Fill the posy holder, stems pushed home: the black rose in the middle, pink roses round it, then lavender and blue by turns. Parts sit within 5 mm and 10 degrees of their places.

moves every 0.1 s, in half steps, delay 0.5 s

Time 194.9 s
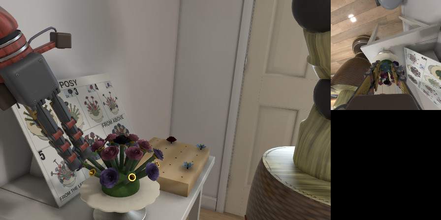C515 R462550357530587539420500560034e532447366

hold
hold
R503496503
hold
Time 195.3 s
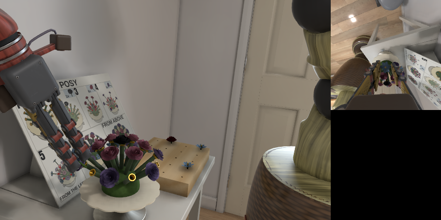C515 R461551357529587539420500560034e532447366

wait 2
R505500505498502498500
R506504507
R506508509496502499500
R508508510496502499500
R511508512
R511508514
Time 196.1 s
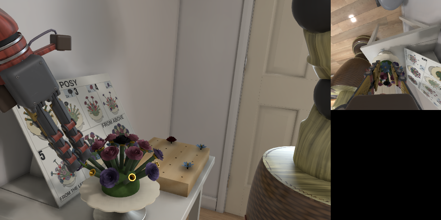C515 R462551357530587538420501560034e531447367

R512510516
R512510516
R511512512505500497500
R508512508510500492500
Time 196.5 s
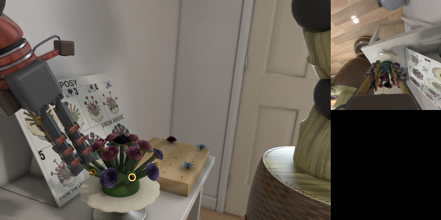C515 R463553359531588536421503561034e531447368

R506512507510500492500
R508512508509500494500
R508506508
hold
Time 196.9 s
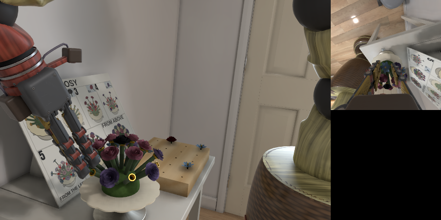C515 R465556362532587537421503561034e531447369

hold
hold
R502496502500500500505
hold
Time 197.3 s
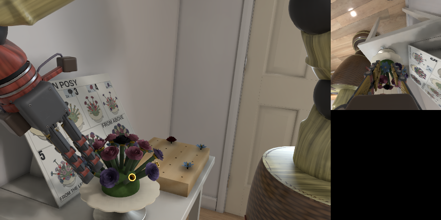C515 R466559363536583542421503562034e528451367

hold
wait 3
R500494500
R497490497
R496488493
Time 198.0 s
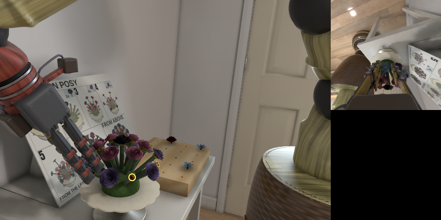C515 R466559363536583542421503562036e528451367

R496488493
R497490495
hold
hold
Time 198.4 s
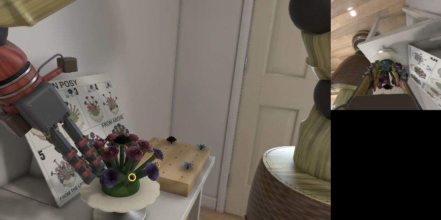C515 R465558362536583542421503562040e528451367

R502496502500500500477
hold
hold
hold
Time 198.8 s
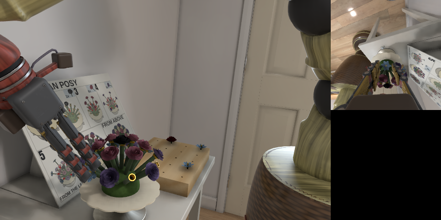C515 R464557361536583542421503562040e528451366

hold
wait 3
R505498503
R508502508
R511508514
